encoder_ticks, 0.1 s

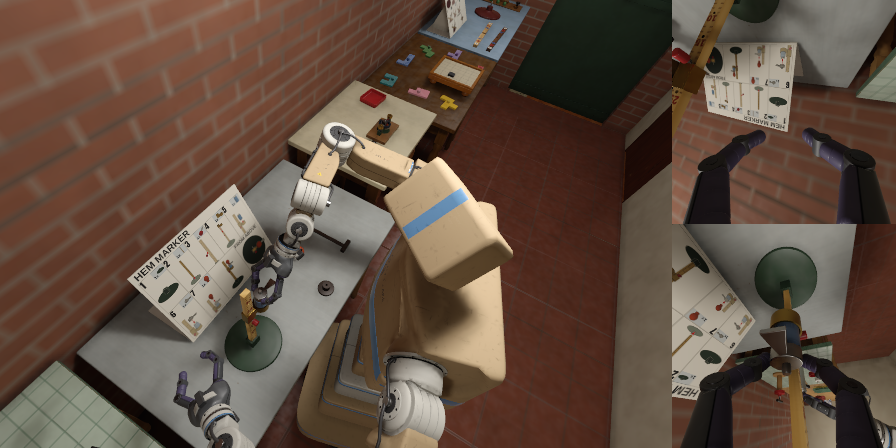R joints 104 7 -90 102 -61 -9 43, 406 64 269, 30 49 -82, -81 59 6, 29, tips 0 -21 145, 0 25 146. L joints 31 74 -30 121 -35 -6 9, 476 278 275, 69 -57 -45, 49 82 -28, 42, tips 0 29 146, 0 -29 146. Torso joints 504. Base. Camera 203 425 1121, 6 -60 -79, -96 -24 11
3229,2127,1021,3209,1359,1940,2540,29,0,-21,145,0,25,146,2406,2886,1711,3426,1654,1981,2148,42,0,29,146,0,-29,146,504,0,0,2048

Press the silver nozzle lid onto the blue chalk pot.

3229,2124,1017,3209,1358,1933,2539,33,0,-24,145,0,28,146,2406,2886,1711,3425,1654,1982,2148,43,0,29,146,0,-29,146,504,0,0,2048
